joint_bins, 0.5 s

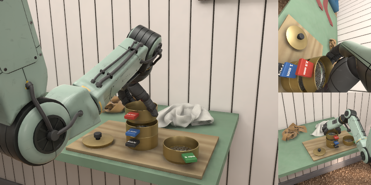R joints 10 5 110 29 -79 -81, 606 -8 137, 43 -20 -88, 43 90 0, 97, tips 20 0 149, 28 116 149, 5 116 150, -16 111 146. Torso joints 748. Camera -140 -342 397, 88 40 -25, 41 -91 -2

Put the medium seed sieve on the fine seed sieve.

129 128 124 129 131 128 183 128 128 128 128 128 128 128 128 128 128 128 128 128
